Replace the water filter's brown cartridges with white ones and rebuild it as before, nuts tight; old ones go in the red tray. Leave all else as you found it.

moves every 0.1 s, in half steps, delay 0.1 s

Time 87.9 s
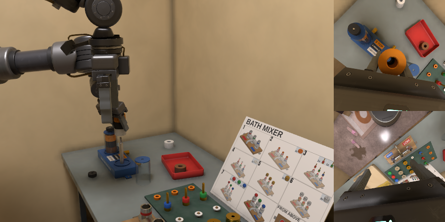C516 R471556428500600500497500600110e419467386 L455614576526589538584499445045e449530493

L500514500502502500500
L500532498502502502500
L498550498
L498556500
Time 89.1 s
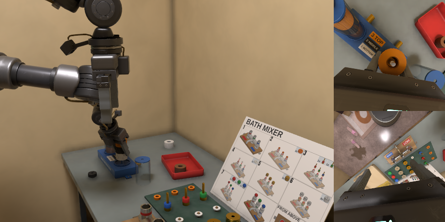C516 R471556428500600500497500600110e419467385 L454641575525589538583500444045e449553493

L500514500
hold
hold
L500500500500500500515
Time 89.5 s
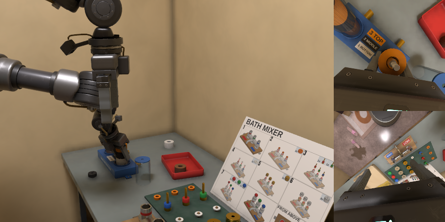C516 R471556428500600500497500600110e419467385 L454645575525589538583500444045e448556493

hold
hold
hold
L498498500
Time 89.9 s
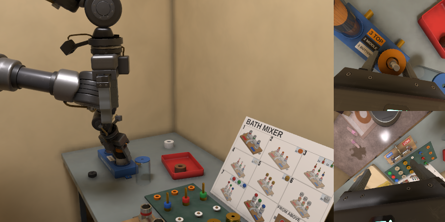C516 R471556428500600500497500600110e419467385 L454645576525589538583500444060e448556493

L498484500
L500466500
L500440500
L500418498
L505408495e507420495
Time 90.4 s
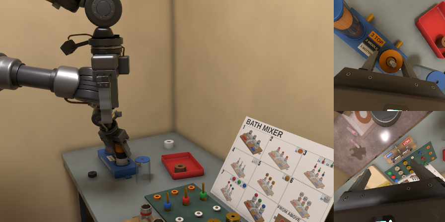C516 R471556428500600500497500600110e419467386 L454639576525589538583500444060e449551493

L508412490500500500518
L514434485498500502500
L516458481495500503500
L522480472488500508500
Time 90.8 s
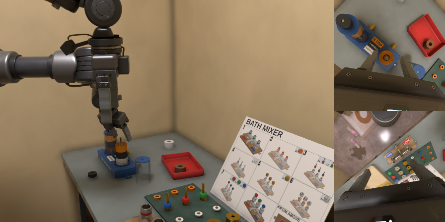C516 R471555428500600500497500600110e419467386 L456622574525589538583500444071e449537491

L530488464481500514500
L542498450471500518500
L550504437469500520500
L556510430469500520500
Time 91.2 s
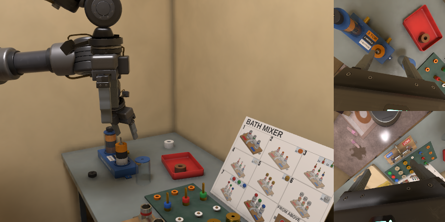C516 R471556428500600500497500600110e419467386 L462619566517595526583500444078e449531491

L554512430471500520500
L540512447474500517500
L526512463479500514500
L520518476486500507500
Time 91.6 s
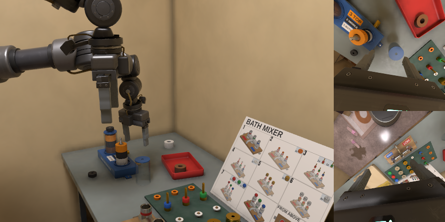C516 R471556428500600500497500600110e419467385 L472621553504600507583501444078e449528496

L517526479493500503500
L512532484
L508532490
L503522497500500500500
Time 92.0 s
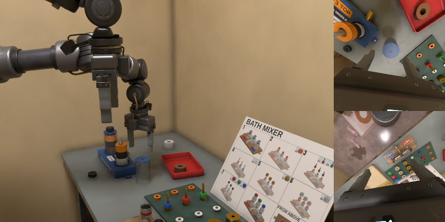C516 R471555428500600500497500600110e419467386 L476626549500600500583500444078e450530500

hold
hold
hold
hold
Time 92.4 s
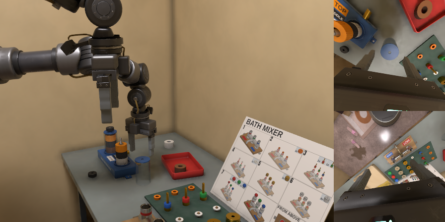C516 R471556428500600500497500600110e419467386 L476629549500600500583500444078e450532500

L500514498
L502532498
L500558500
L502570502
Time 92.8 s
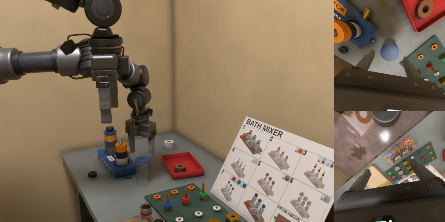C516 R471556427500600500497500600110e419467386 L476632549500600500583500444078e450535501

L500566502
L500546500
L500522500
L498506498
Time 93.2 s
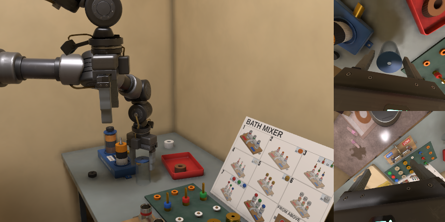C516 R471556428500600500497500600110e419467385 L476644549500600500583500444078e450543503

hold
hold
hold
L500500500500500500475
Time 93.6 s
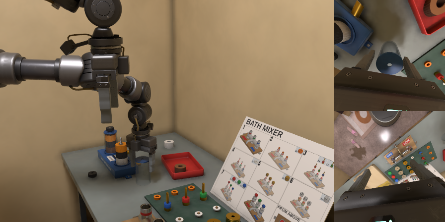C516 R471556428500600500497500600110e419467386 L476645549500600500583500444078e450544503

L500500500
hold
hold
hold
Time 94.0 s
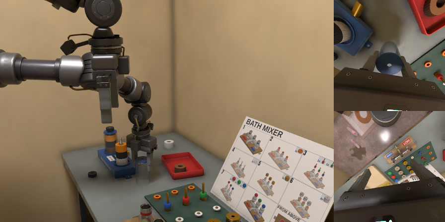C516 R471556428500600500497500600110e419467386 L476645549500600500583500444057e450544503

L500500500500500500495
L500490500500498500500
L500476500500494500500
L497450503500486500500
L492422507500478500500
L487408514500476500500e498426502
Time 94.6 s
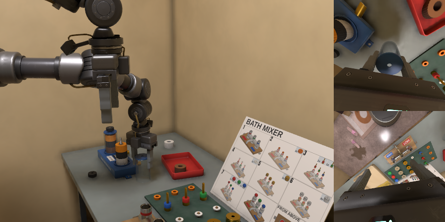C516 R471556428500600500497500600110e419467386 L476641549500600500586500448057e450540502

L482414519500478500500e495428505
L476432524500478500500
L476444526500476502500
L470442534500472502500
